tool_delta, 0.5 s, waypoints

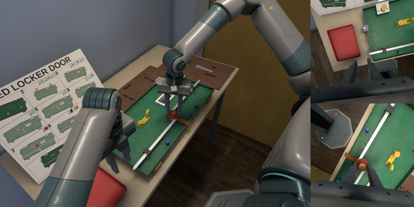R 52 637 616, 0 100 -1, -97 0 24, 38. L -133 559 323, 0 100 0, 65 0 76, 40. Camera 686, -3 69 73, 100 5 0

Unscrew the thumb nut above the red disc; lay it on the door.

R500501500500499534462 L500500500500500500500
